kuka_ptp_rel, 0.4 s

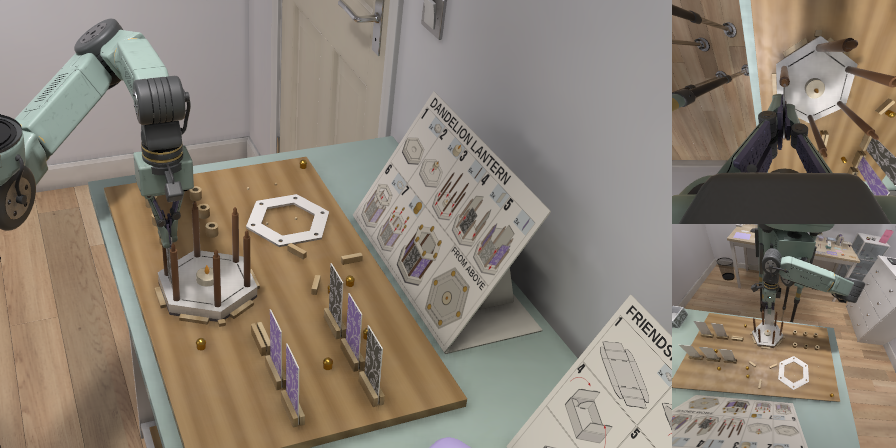R joints -34 104 60 136 59 100 -1, 447 -177 159, 0 0 -100, 95 -30 0, 1. Torso joints 607. Base. Camera -122 -1272 1054, 53 62 -58, 78 -62 5

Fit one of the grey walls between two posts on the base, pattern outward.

PTP_REL {A1 -0.32, A2 -0.35, A3 0.43, A4 0.43, A5 0.48, A6 -0.21, A7 0.14}
GRIP(0.0)
